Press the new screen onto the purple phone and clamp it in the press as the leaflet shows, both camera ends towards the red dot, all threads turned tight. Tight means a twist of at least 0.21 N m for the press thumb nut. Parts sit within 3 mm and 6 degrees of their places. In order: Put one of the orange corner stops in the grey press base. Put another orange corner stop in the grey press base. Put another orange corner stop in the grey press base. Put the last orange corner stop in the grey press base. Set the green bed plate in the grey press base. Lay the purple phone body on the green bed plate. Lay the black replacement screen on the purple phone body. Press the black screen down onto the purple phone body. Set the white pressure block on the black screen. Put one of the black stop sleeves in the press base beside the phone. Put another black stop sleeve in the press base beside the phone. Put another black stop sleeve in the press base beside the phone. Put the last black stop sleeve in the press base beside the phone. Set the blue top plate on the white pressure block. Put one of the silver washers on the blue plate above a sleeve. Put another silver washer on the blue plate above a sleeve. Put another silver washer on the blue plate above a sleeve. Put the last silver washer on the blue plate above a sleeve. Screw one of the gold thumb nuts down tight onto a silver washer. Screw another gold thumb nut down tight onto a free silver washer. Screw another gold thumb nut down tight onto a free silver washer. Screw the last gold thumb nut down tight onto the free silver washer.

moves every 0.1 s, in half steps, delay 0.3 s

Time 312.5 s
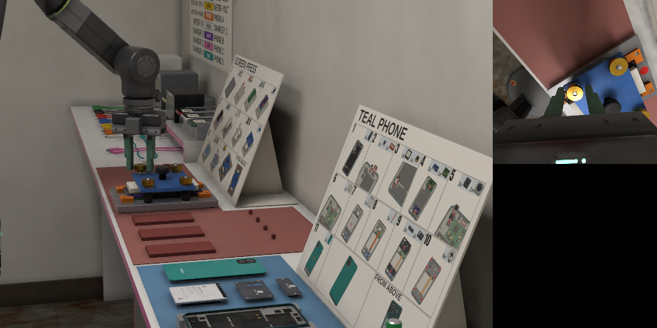C513 R443606695500600500597500476036e384480672

hold
hold
hold
hold
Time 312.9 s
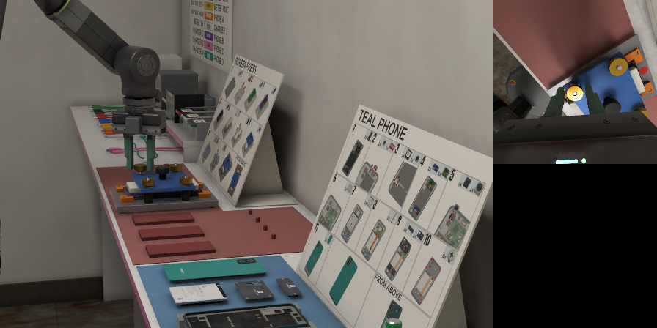C513 R443606695500600500597500476035e384480672

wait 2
R498500498500544500500
R498500498500588500500
R498500498500606500500
R498500498500606500500
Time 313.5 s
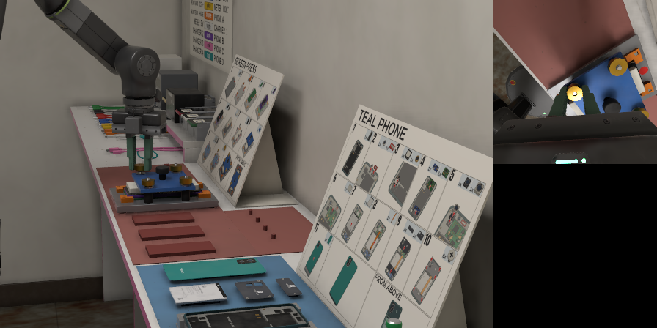C513 R443606695500600500596500473025e385480672

R498500498500606500500
R498500498500606500500
R498500498502608500500
R498500498502608500500
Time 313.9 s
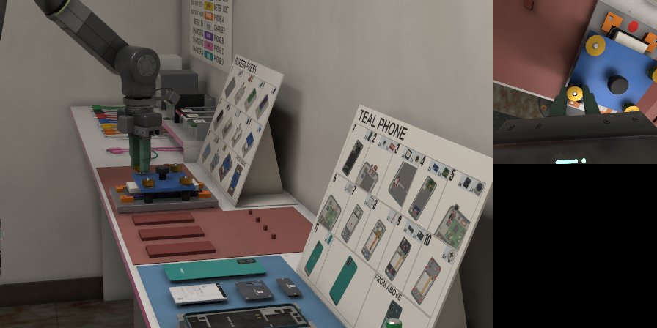C513 R443606695500600500549500413025e385480672

R498500498500606500500
R498500498500606500500
R498500498500606500500
R498500498500606500500
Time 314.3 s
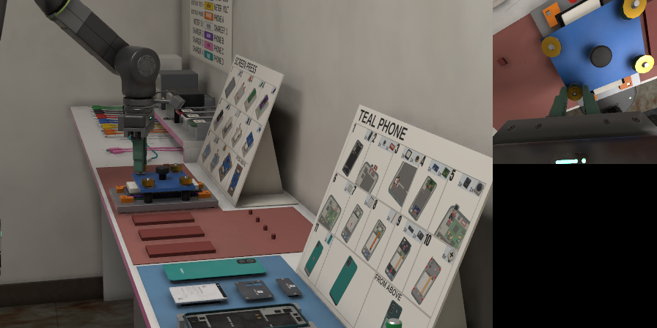C513 R443606695500600500472500404025e385480672

R498500498500606500500
R498500498500606500500
R498500498500608500500
R498500498500608500500
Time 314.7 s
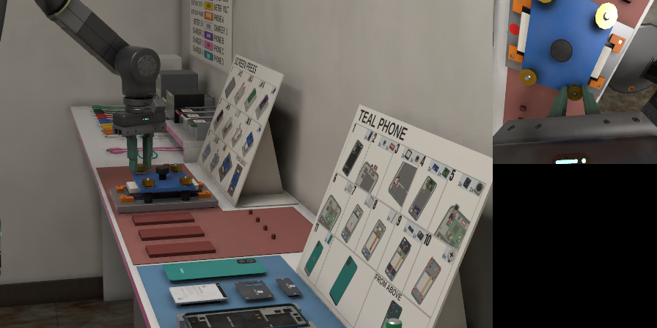C513 R443606695500600500412500453025e385480672

R498500498500606500500
R498500498500598500510
R498500498500562500500
hold
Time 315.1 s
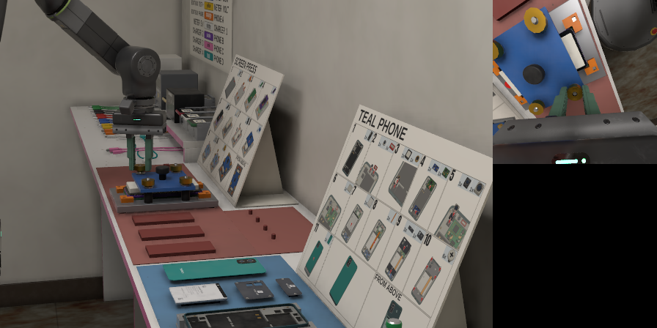C513 R443606695500600500405500531025e385480672

R498500498500504498500
hold
hold
hold
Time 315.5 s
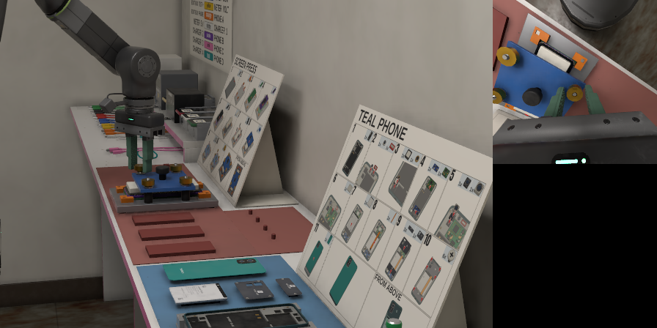C513 R443607695500600500423500563035e385480672

hold
hold
R502498498
hold
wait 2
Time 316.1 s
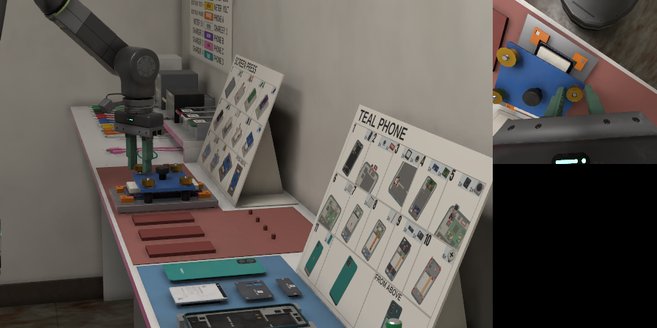C513 R443607695501600500423501564035e385480672

R498498500500450500500
R498498500500400500500
R498498500500382500500
R500500498500382500500
R500500498500380500500
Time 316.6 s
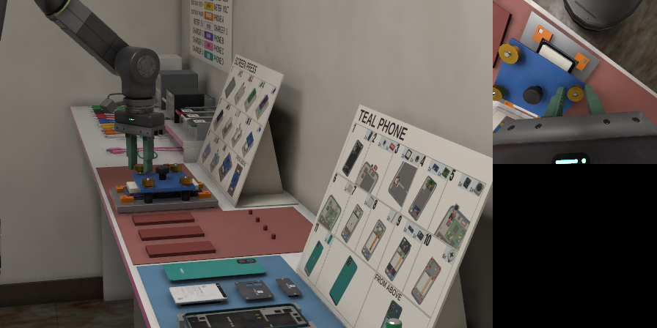C513 R443607695500600500409501542035e385480672

R500500498500380500500
R498498498500380500500
R498498498500382500500
R498498500500382500500
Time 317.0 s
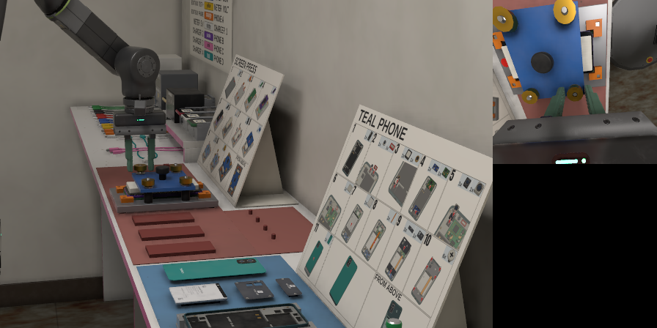C513 R443607695501600500410501456035e385480672

R500500500498380500500
R500500498498380500500
R498498498500380500500
R498498498500380500500
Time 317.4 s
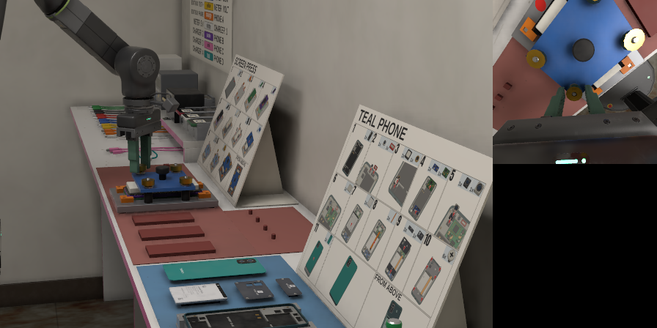C513 R443606695500600500478500403035e385480672

R500498500500382500500
R500500500500382500500
R500500498500380500500
R498500498500380500500
